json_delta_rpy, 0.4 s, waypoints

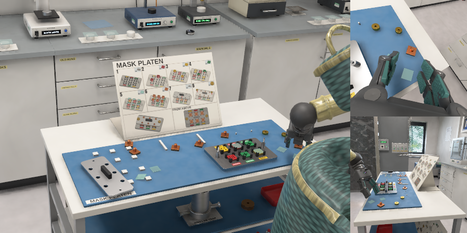R 591 -368 69, 44 -46 -77, -73 -68 -1, 54. Camera -551 823 963, 77 -45 -46, -48 -88 6

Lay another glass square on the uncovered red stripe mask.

{"arm": {"position": {"x": -4.2, "y": -8.7, "z": -9.0}, "rotation": {"roll": -0.4, "pitch": -0.3, "yaw": -3.1}}}
